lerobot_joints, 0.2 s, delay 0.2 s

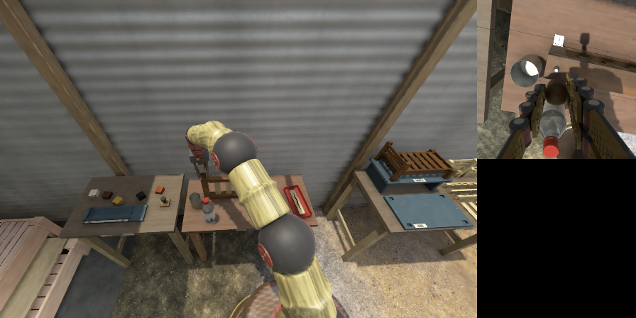R joints -21 46 16 63 0 55 -168, 733 272 264, 1 0 -100, 16 -99 0, 26. Torso joints 261. Camera 60 183 1082, 67 -11 -73, -15 -99 0
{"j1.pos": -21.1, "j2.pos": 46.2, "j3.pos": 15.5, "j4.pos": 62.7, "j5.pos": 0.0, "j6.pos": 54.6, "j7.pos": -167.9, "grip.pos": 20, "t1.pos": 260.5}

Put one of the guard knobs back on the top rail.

{"j1.pos": -21.0, "j2.pos": 48.3, "j3.pos": 14.8, "j4.pos": 60.5, "j5.pos": 0.0, "j6.pos": 55.4, "j7.pos": -167.9, "grip.pos": 13, "t1.pos": 260.5}
